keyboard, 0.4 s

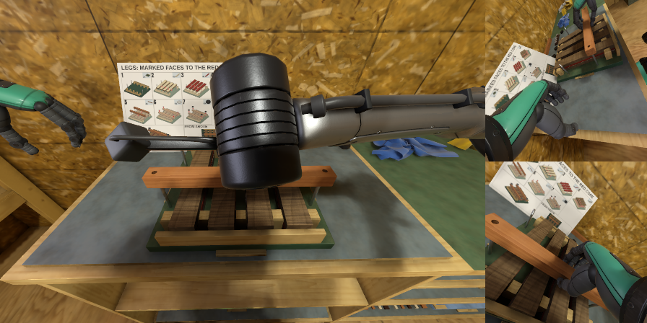R -9 220 232, 1 98 19, -3 -19 98, 26, tips 15 26 124, 22 67 125, 5 68 125, -12 69 121, -27 65 109. L -390 182 283, 0 100 0, -90 0 -44, 55, tips 15 -12 124, 21 -82 126, 4 -81 125, -13 -82 122, -28 -84 109. Base. Head 0 26. Camera 740, 0 63 78, 100 0 0

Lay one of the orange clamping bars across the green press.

R> f6 x15 L> x1
